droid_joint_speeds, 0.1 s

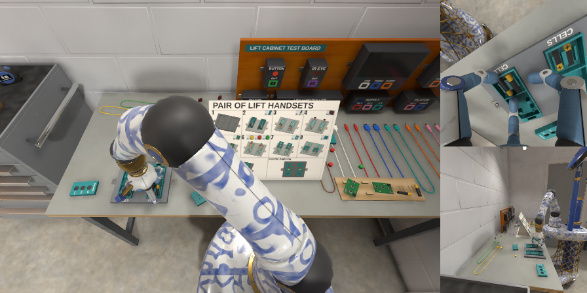R joints -58 40 -1 101 3 39 24, 317 398 26, -1 0 -100, 86 51 -1, 53, tips 0 -35 136, 29 17 136, -29 17 136. Torso joints 514. Base. Camera 12 151 727, 58 0 -82, 0 -100 0

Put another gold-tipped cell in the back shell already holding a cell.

[-0.01, -0.03, 0.00, -0.01, 0.00, 0.04, 0.01, 0.60, 0.000, 0.002, 0.010, 0.000, 0.000, 0.000, 0.000, 0.000, 0.000, -0.001, 0.000, 0.000, 0.00]
